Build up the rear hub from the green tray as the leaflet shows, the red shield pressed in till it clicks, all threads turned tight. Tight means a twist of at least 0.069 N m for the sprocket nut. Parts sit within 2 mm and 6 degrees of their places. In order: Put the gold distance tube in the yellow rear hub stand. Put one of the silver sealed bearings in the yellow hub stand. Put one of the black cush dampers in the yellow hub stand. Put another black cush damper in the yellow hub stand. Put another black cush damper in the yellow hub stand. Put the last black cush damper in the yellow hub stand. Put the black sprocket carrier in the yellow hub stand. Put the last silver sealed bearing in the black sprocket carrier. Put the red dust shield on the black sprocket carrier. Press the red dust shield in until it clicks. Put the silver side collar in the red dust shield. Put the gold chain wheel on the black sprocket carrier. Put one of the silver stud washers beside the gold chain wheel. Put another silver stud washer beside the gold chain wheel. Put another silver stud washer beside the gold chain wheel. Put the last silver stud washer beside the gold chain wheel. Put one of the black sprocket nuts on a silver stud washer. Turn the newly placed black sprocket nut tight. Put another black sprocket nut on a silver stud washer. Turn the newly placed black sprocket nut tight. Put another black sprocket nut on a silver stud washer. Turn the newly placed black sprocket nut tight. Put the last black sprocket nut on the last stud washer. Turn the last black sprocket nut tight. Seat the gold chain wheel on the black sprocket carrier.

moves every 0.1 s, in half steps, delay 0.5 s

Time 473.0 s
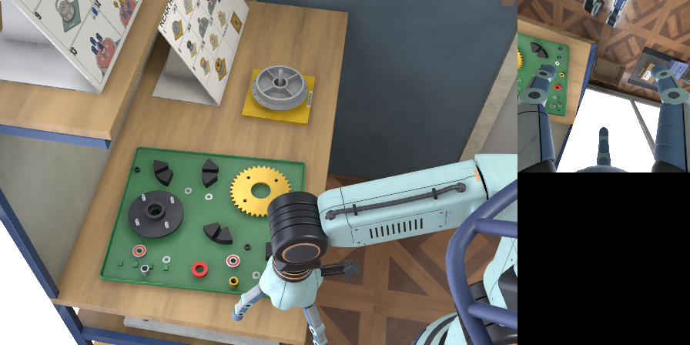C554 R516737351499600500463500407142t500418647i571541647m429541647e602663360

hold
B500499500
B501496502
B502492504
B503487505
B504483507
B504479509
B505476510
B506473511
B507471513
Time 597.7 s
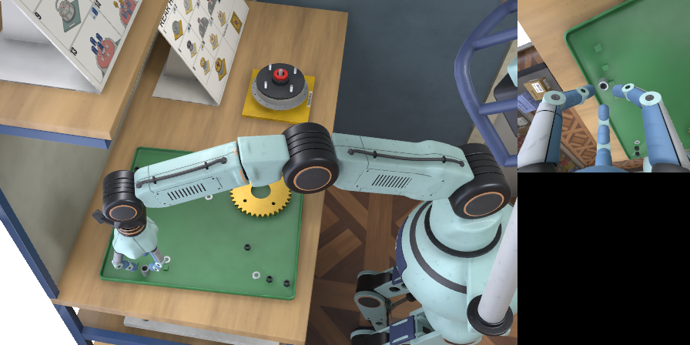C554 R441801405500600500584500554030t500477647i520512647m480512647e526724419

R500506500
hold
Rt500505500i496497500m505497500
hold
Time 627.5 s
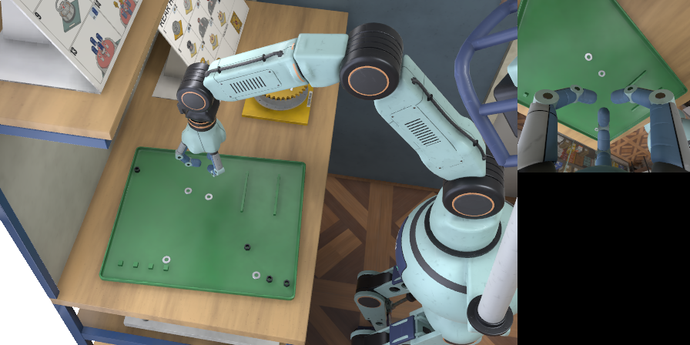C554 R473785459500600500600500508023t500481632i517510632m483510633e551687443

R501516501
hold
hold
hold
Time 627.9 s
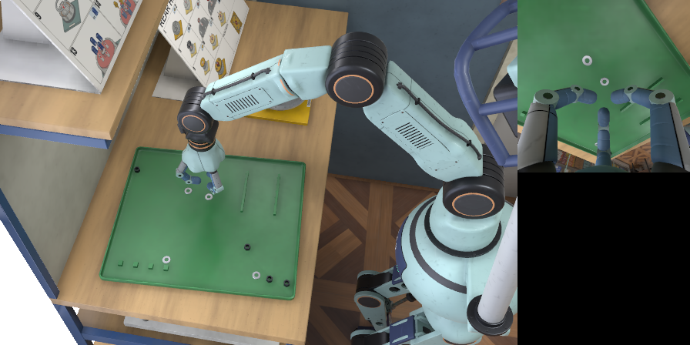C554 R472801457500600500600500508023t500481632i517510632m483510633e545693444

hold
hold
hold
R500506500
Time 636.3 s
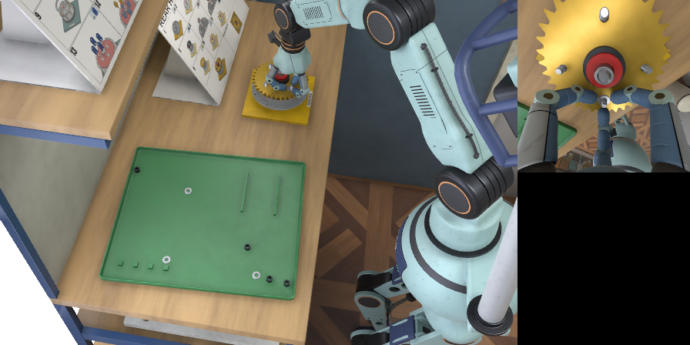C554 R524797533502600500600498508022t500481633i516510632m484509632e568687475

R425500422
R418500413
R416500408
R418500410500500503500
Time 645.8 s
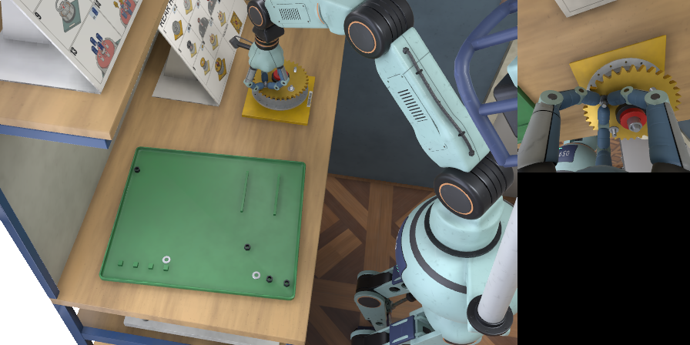C554 R507797536499600500582501557014t500485632i513508632m487507632e560695478

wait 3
R499484499
R499468496
R498470480500496500500
R498478459500492500500
R497490430500486500500
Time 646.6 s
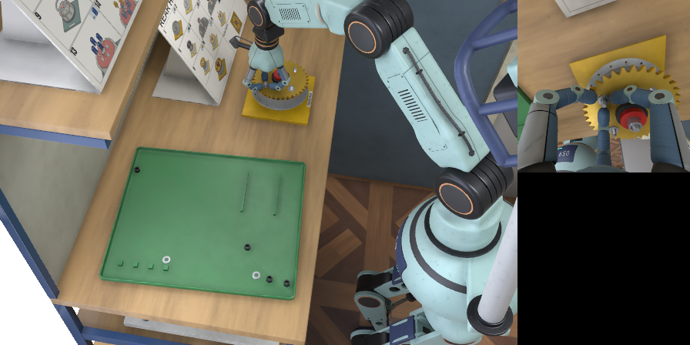C554 R507797536499600500582501557022t500481632i516510632m483509632e560695478

R494496406500480500500
R493500386500474500500
R494500375500468500500
R493500368499462499500
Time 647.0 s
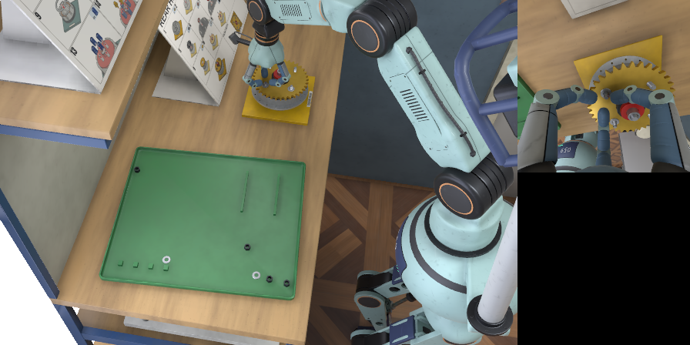C554 R507792534499600500581501558022t500481632i516510632m483509632e561693476

R494500369499458499500
R494500369499456499500
R494500369499456499500
R494500372497456500500
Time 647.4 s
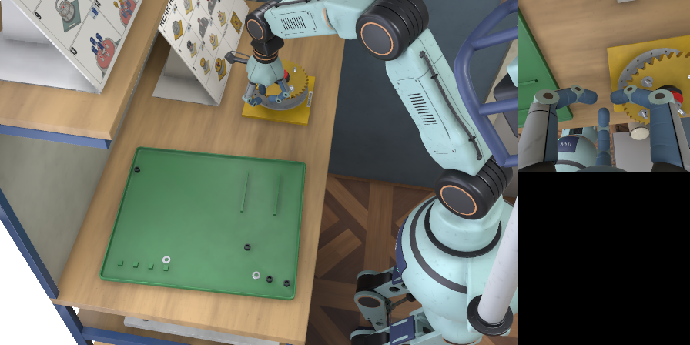C554 R506791515499600501572500570022t500481632i516510632m483509632e564684465

R491498372497456500500
R491500369499456499500
R492500373499456499500
R492500371497456500500
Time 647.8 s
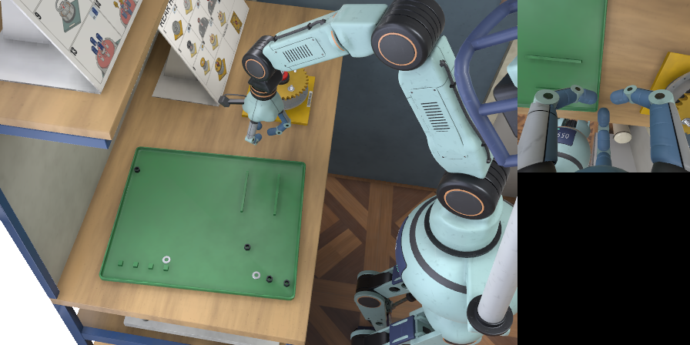C554 R505791485499600501547499588022t500481632i516510632m483509632e567677451

R492500371497458500500
R491500369497462500500
R491500375499468501500
R493500386499474501500
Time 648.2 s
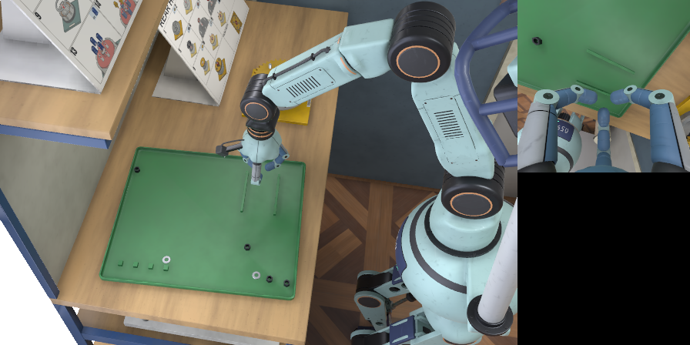C554 R504791456500600501515499599022t500481632i516510632m483509632e570673440

R494504406499480499500
R496516435499488499500
R495532464497494500500
R497552484
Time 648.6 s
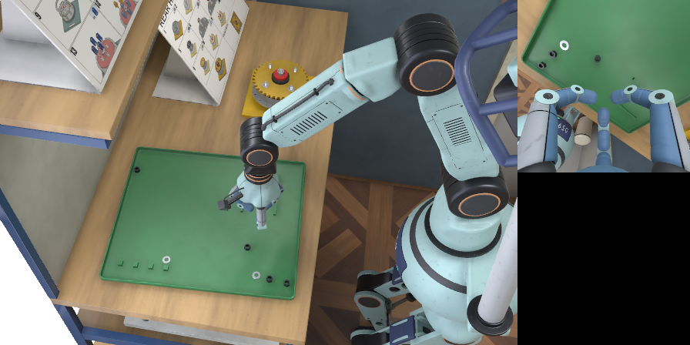C554 R503791428500600501483499599022t500481632i516510632m483509632e571673432

R499562496
R500550500
R500534500
R500516500
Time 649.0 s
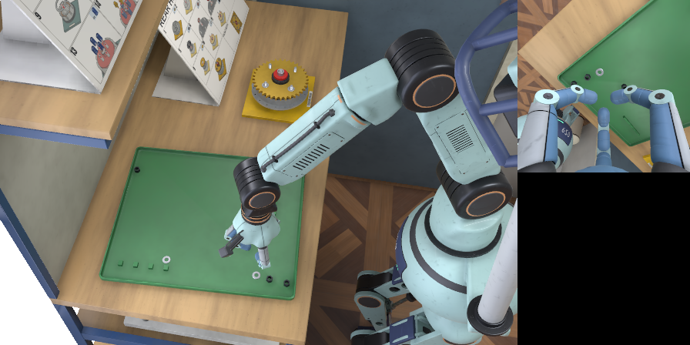C554 R503792407500600501468499595022t500481632i516510632m483509632e568674425

hold
hold
hold
hold
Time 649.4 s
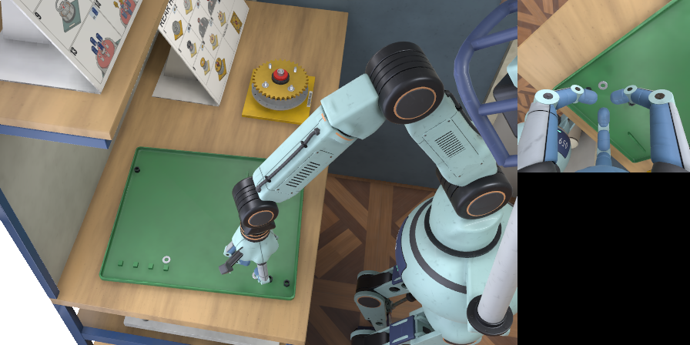C554 R502804405500600500467500594022t500481632i516510632m483509632e561679423

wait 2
R501506501
R501512501
R503522500
R503530500
R501532499
R500532500
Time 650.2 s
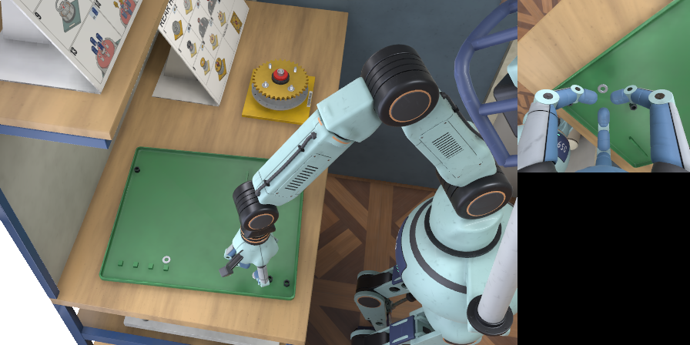C554 R502806405500600500467500594022t500481632i516510632m483509632e560680422

R500524500500498500500
R500514500
R500506500
Rt500499501i501500501
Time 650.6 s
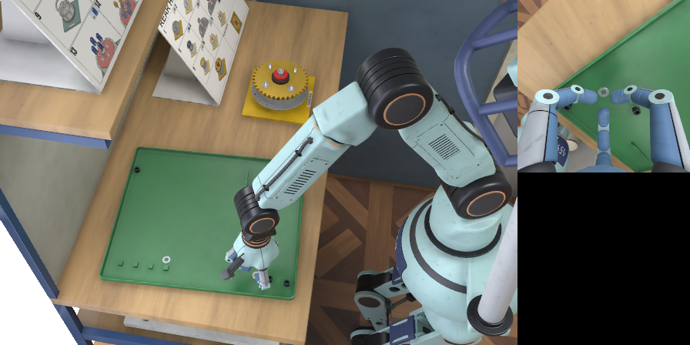C554 R503810405500600500467500594022t500481632i516510632m483509632e557682422

Rt500504501i497498501m504498501
hold
Ri497498501
Rt500504500i496498500m504498500
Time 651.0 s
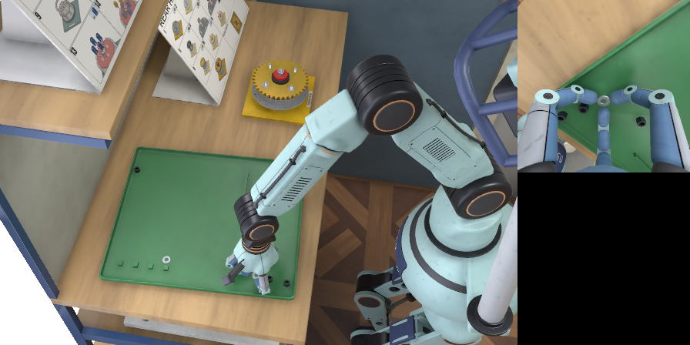C554 R503815405500600500466500594022t500481632i516510632m483509632e554684421

Rt500504500i496498500m504498500
Rt500499500i499499500m500500501
Rt500501499i498498498m503498498
Rt500502497i496497496m505497496
Rt500503498i496498497
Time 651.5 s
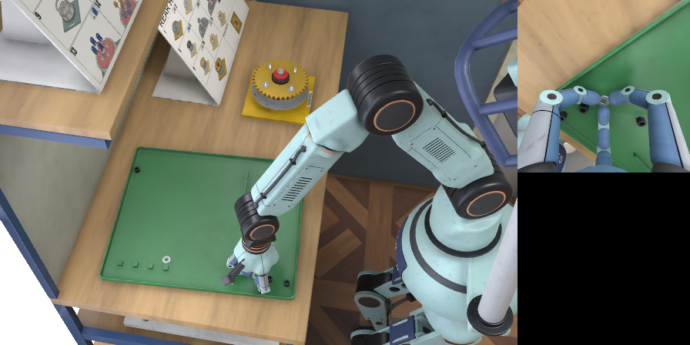C554 R503815405500600500466500594014t500485632i513508632m487508632e554684421

Rm504498497
hold
hold
R503486513
R505464530500502500500
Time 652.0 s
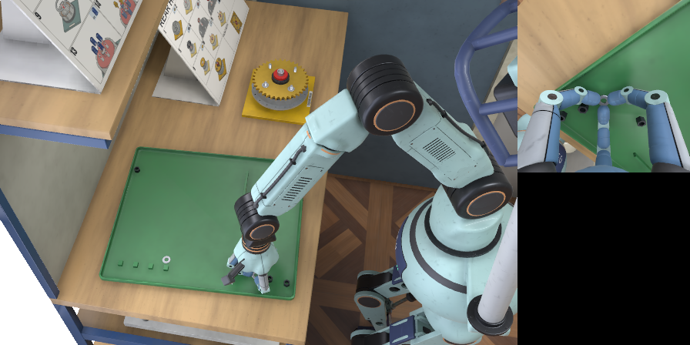C554 R503815405500600500466500594013t500485632i513507632m488507632e554684421

R509430559
R516404585500502500500
R522398609500504500500
R525408625501506499500
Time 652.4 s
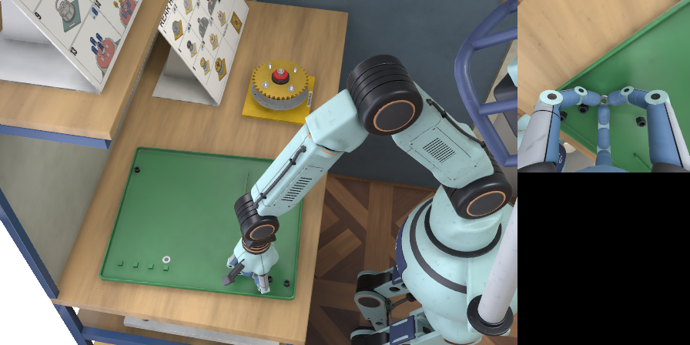C554 R503816405500600500466500594013t500486632i513507632m488507632e554684421

R524434633501506499500
R524464633501506499500
R523486635501506499500
R524496636501508499500
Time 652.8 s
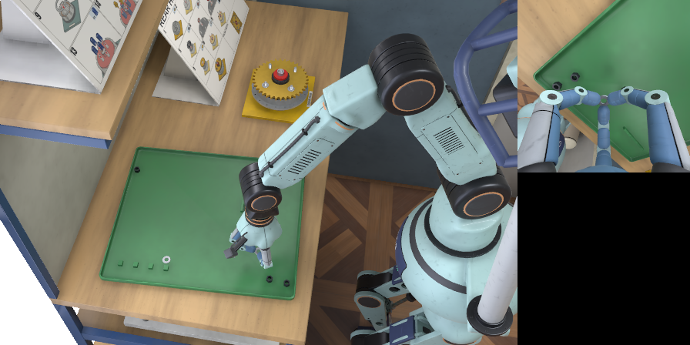C554 R505802417499600500467500594013t500486632i513507632m488507632e565676428

R524500633501510499500
R524500633503510500500
R523500635503510500500
R524500633501510499500
